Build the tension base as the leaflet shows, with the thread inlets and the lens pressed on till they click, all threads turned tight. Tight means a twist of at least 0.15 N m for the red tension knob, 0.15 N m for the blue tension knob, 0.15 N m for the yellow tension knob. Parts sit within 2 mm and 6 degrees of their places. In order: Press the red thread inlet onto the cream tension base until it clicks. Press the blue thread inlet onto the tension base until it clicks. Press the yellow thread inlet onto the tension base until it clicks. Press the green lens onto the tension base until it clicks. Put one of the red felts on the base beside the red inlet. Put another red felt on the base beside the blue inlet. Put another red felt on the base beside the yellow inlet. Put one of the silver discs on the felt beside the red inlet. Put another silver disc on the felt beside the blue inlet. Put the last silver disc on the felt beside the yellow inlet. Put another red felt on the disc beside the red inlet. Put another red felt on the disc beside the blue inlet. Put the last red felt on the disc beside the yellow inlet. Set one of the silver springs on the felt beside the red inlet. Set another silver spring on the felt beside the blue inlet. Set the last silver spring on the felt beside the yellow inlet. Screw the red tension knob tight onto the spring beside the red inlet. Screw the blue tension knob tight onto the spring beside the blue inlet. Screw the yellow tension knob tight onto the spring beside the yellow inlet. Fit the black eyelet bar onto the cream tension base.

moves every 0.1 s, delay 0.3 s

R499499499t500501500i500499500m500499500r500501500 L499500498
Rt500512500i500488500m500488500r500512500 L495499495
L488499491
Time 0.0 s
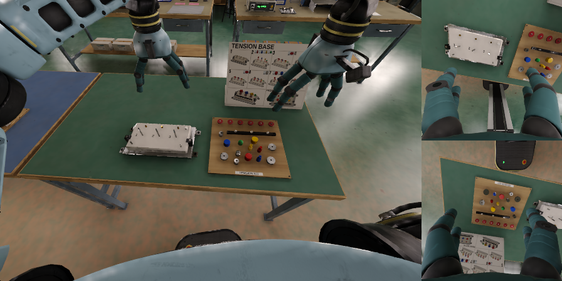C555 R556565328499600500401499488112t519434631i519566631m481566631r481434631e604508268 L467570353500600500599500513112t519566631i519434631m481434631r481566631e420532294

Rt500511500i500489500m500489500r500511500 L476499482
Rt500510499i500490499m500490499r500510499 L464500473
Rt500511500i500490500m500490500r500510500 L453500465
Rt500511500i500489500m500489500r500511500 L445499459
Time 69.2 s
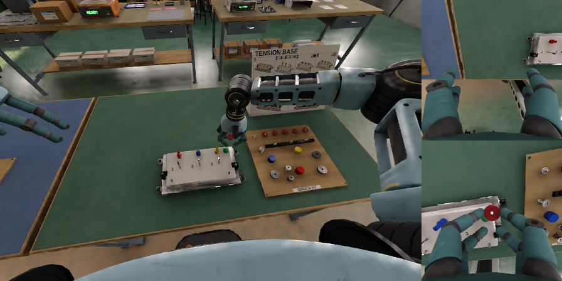C555 R517622337501600500600499503023t519481631i519520631m481515630r481485630e588548309 L401569305500600500599500513112t519566631i519434631m481434631r481566631e374547241

R435490461499477501500i500490497
R439496463500479501500t500505498i500493498m500501500r500499500
R446503467500481501500t500504498i500494498m500503501r500497501
R462511477500487501500t500503499i500496499m500505502r500495502
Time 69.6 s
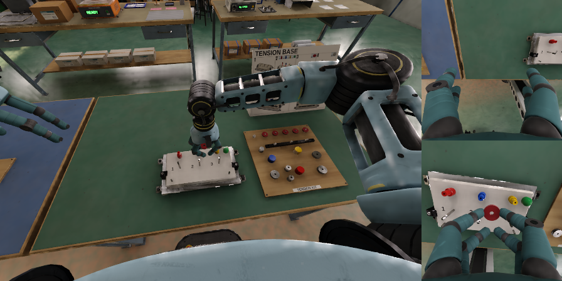C555 R493617323501600500595499530021t519482631i519519631m481510628r481490629e570546314 L401569305500600500599500513112t519566631i519434631m481434631r481566631e374547241

R478515486500492501500i500496499
R491512494i500495499m500502501r500498501
hold
hold
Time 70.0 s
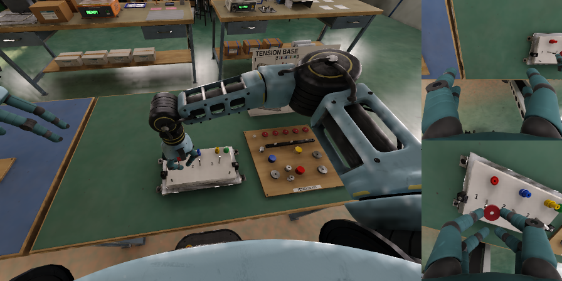C555 R476619313501600500587499550022t519481631i519520631m481513629r481487630e552547315 L401569305500600500599500513112t519566631i519434631m481434631r481566631e375547242

R501500500
Ri500496499m500501500r500499500
Rt500502500
Rm500502500r500498500
hold
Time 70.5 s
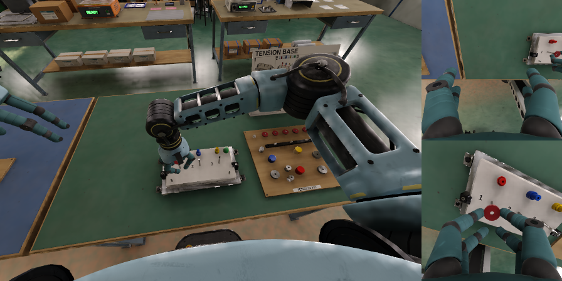C555 R474621312500600500586500551022t519481631i519520631m481514630r481486630e549548315 L401569305500600500599500512112t519566631i519434631m481434631r481566631e374547242

hold
Ri500497499
hold
Ri500496499
Rt500503499i500495499m500499500r500501500
hold
R501501499
R501503499
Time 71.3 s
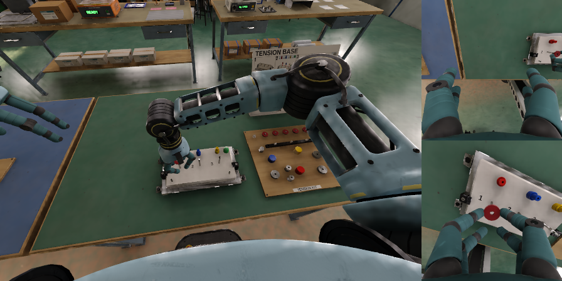C555 R474621312500600500586500551023t519481631i519520631m481516630r481484630e549548315 L401569305500600500599500513112t519566631i519434631m481434631r481566631e374547242

R501505499t500502499r500499500
R501507499i500496498m500501500
R501509499i500497499
R502512499t500504499i500494498m500499500r500502500
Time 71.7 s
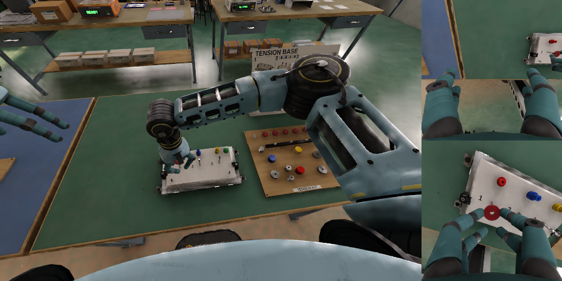C555 R474622312500600500586500551022t519481631i519520631m481515630r481485630e549549315 L401569305500600500599500513112t519566631i519434631m481434631r481566631e374547242

R502515499t500506498i500490497m500495498r500506498
R501517499t500507498i500489497m500493498r500507498
R501518499r500505498
R501517498t500505499i500491498m500498500r500501500
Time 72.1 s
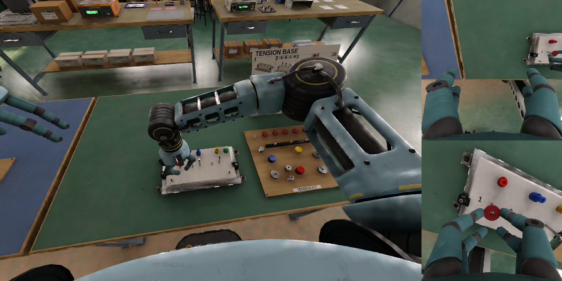C555 R474625312500600500586500551023t519481631i519520631m481516630r481484630e549550315 L401569305500600500599500513112t519566631i519434631m481434631r481566631e374547242

R501514499t500504499i500493498m500502501r500498501
Rt500503499i500494498m500504501r500496501
R501503499i500495498m500505501r500496501
Rt500502500i500496499m500504501r500496501
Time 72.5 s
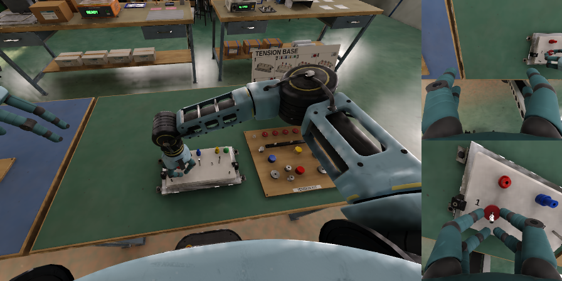C555 R474631312500600500586500551021t519482631i519519631m481510628r481490628e548553315 L401569305500600500599500513112t519566631i519434631m481434631r481566631e374547242

hold
Rt500504499i500493498m500499500r500501500
R501498499t500503499i500496499r500501500
R501496499t500500499i500499500m500499500
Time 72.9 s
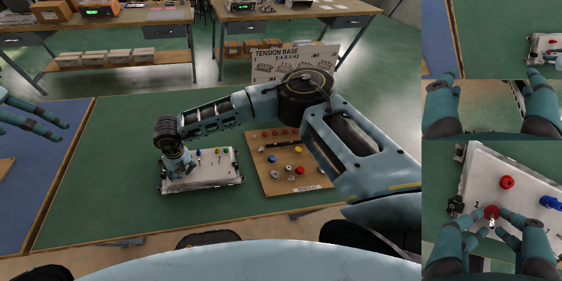C555 R474633312500600500586500551022t519481631i519520631m481514630r481486630e548555315 L401569305500600500599500513112t519566631i519434631m481434631r481566631e374547242

R501496499t500498500i500502500m500502500r500498500
Rt500496500i500504500m500505500r500495500
Rt500494500i500506499m500508500r500491500
R501499500i500504500m500508501r500492501
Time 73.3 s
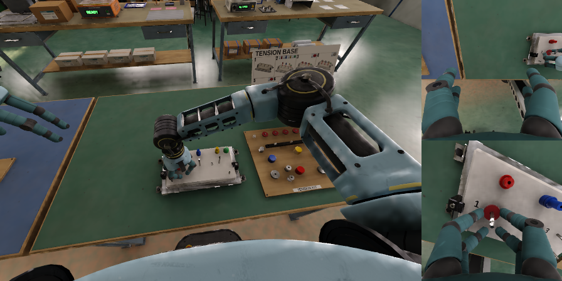C555 R474633312500600500586500551023t519481631i519520631m481514630r481487630e548554315 L401569305500600500599500513112t519566631i519434631m481434631r481566631e374547242

Rt500498500m500506501r500493501
Rm500504501
R501495499m500503501
R501486499
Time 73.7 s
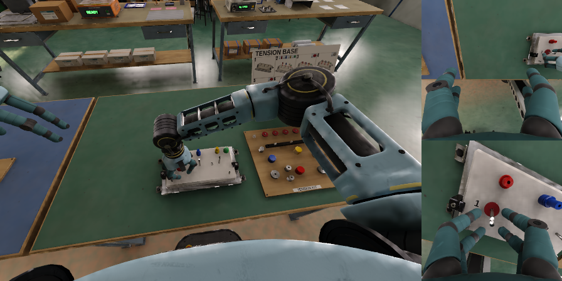C555 R474632312500600500586500551033t519475631i519525631m481520630r481480630e548554315 L401569305500600500599500513112t519566631i519434631m481434631r481566631e374547242

R501472499
R501456499
R508448503
R522451512r500499500
